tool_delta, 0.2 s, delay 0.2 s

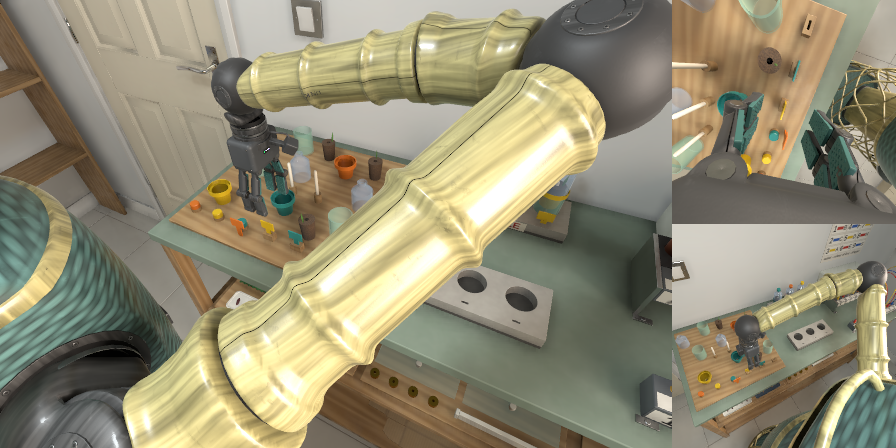R -167 486 583, 1 100 0, -47 1 -88, 62. Camera 627, -3 70 71, 100 5 0

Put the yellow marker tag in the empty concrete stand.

R499503538500500501466
